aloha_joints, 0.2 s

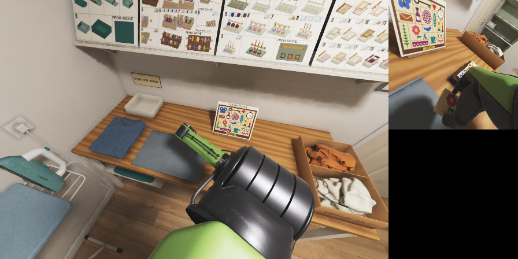R joints 9 29 77 -110 130, 356 -464 92, 3 -3 -100, -77 -64 -1, 31, tips 15 14 125, 15 77 125, 6 44 71, -10 40 64. Torso joints 855. Base. Head -52 49. Camera 99 -61 828, 41 -52 -75, -78 -62 0
[0.149, 0.508, 1.336, -1.923, 2.276, 0.33, 0.015, 0.014, 0.125, 0.015, 0.077, 0.125, 0.006, 0.044, 0.071, -0.010, 0.040, 0.064, 0.855, 0.000, 0.000, 0.000, -0.901, 0.851]

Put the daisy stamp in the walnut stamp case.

[0.009, 0.548, 1.503, -1.814, 2.116, 0.29, 0.015, 0.016, 0.124, 0.015, 0.075, 0.125, 0.006, 0.044, 0.072, -0.010, 0.040, 0.064, 0.855, 0.000, 0.000, 0.000, -0.898, 0.851]
